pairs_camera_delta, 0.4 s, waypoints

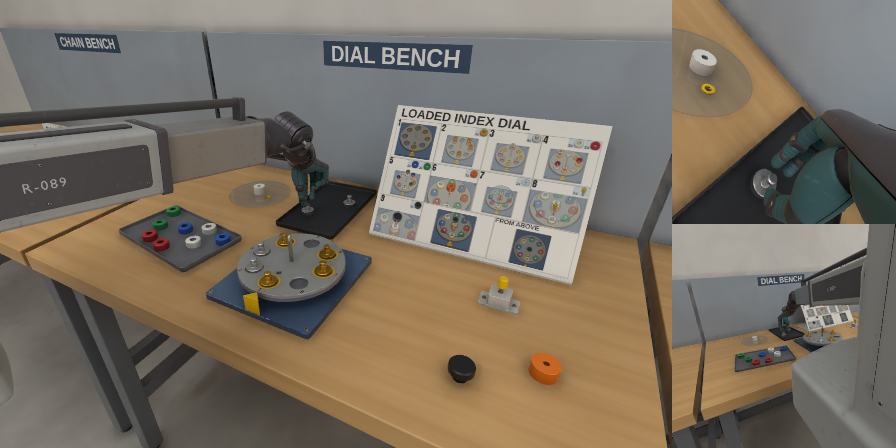R -74 -65 1017, 3 87 49, 22 -49 84, 22, tips 15 29 122, 24 66 123, 7 66 123, -8 32 78, -18 32 71. Base. Camera 494, -3 -87 -50

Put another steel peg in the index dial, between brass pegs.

position x=+0 y=+15 z=+8 grip=-1 thumb thumb_x=+0 thumb_y=+0 thumb_z=+0 index index_x=-1 index_y=+0 index_z=+0 ring ring_x=+0 ring_y=+0 ring_z=-1 little little_x=+1 little_y=+0 little_z=+0 | base forward=+0 left=+0 turn_left=+0.0
